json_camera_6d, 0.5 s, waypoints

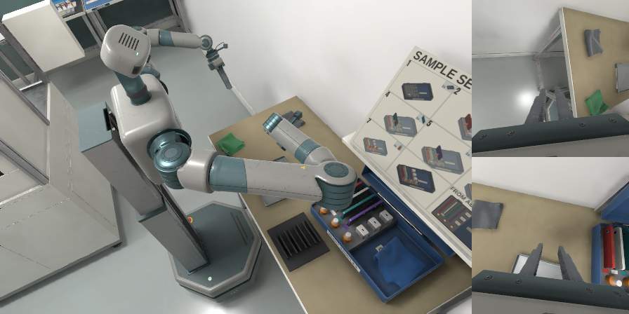R 278 -19 1177, 55 35 76, 46 63 -62, 40. L -39 -394 1580, 45 78 44, 29 34 -90, 23. Base. Camera 1078, -18 -62 -77
{"right": {"position": [0.278, -0.019, 1.177], "rotation": [0.700, -0.690, -0.185, 0.460, 0.634, -0.622], "gripper": 0.040}, "left": {"position": [-0.039, -0.394, 1.580], "rotation": [0.844, -0.532, 0.067, 0.285, 0.338, -0.897], "gripper": 0.023}, "base": [0.000, 0.000, 0.000]}

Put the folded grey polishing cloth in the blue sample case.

{"right": {"position": [0.240, -0.155, 1.323], "rotation": [0.691, -0.706, -0.157, 0.485, 0.613, -0.623], "gripper": 0.040}, "left": {"position": [-0.039, -0.394, 1.580], "rotation": [0.844, -0.533, 0.067, 0.284, 0.338, -0.897], "gripper": 0.023}, "base": [0.000, 0.000, 0.000]}
